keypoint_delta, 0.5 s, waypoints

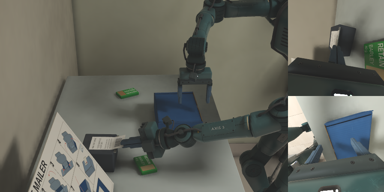R 174 713 1365, 0 100 3, -100 0 -2, 90. L -70 762 1155, -91 31 28, 30 95 -9, 1. Base. Camera 850, -1 45 89, 100 1 0

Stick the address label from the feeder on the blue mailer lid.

R500500500 L502477499501503501498495501 B500500500
